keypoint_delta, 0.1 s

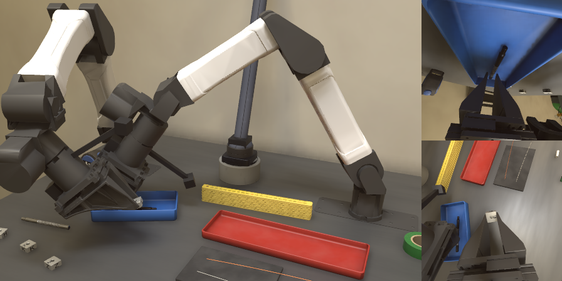R -133 362 669, 62 78 4, 6 1 -100, 19. L -179 434 796, -57 82 5, -6 2 -100, 17. Camera 456, 0 35 94, 100 0 0

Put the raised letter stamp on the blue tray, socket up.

R500500500501500490500500510 L509478499504503505503503496
